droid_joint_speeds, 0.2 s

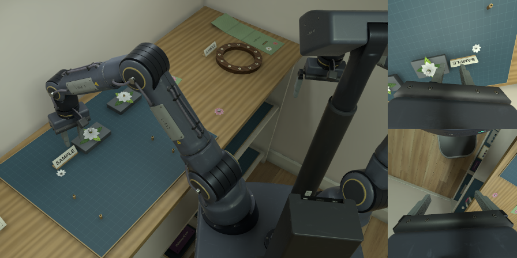R joints -27 13 7 99 -18 80 39, 367 -89 1110, 0 0 -100, 0 100 0, 110. L joints 48 21 -23 84 1 58 -27, 237 642 941, 0 0 -100, -66 75 1, 37. Torso joints 514. Base. Camera -599 264 1930, 69 1 -73, 8 -99 6

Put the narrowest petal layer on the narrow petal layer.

[0.00, 0.01, 0.00, 0.00, 0.00, 0.00, 0.00, 0.00, 0.36, 0.02, -0.04, 0.00, 0.17, -0.05, -0.40, 0.67, 0.000, 0.000, 0.000, 0.00]
